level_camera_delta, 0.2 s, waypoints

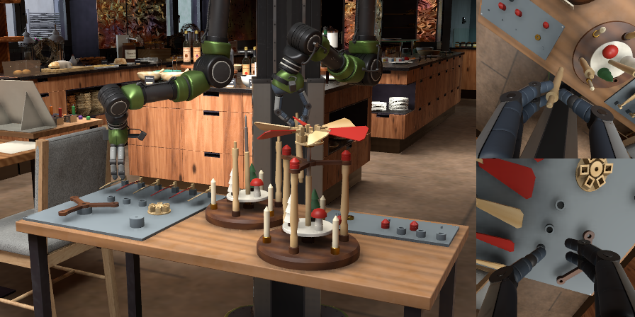R -364 441 1886, 0 100 -7, 4 -7 -100, 29, tips 0 -24 146, 12 22 147, -12 22 146. L 162 275 1802, 21 98 5, -98 21 0, 6, tips 0 11 144, 12 -12 146, -12 -12 146. Base. Camera 539, 0 21 98, 100 1 0

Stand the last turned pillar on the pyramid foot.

R500500500500500500500t500500500i500500500m500500500 L394503576503508500494t500483491i500515493m500515493 B500500501
